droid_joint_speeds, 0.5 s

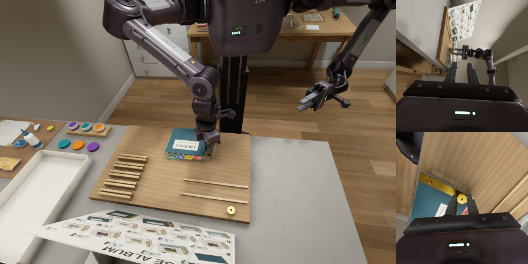R joints 107 36 -129 105 -59 6 -134, 457 -182 68, 0 0 -100, 94 34 0, 22. L joints 26 89 -96 117 39 43 -38, 337 196 132, 48 -88 0, 0 0 100, 24. Torso joints 793. Base. Camera 922 -192 663, -68 -3 -73, 4 100 -8

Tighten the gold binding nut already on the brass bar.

[-0.24, 0.12, 0.33, -0.04, -0.24, -0.14, 1.98, 1.00, 0.00, 0.00, 0.00, 0.00, 0.00, 0.00, 0.00, 0.78, 0.000, 0.000, 0.000, 0.000]
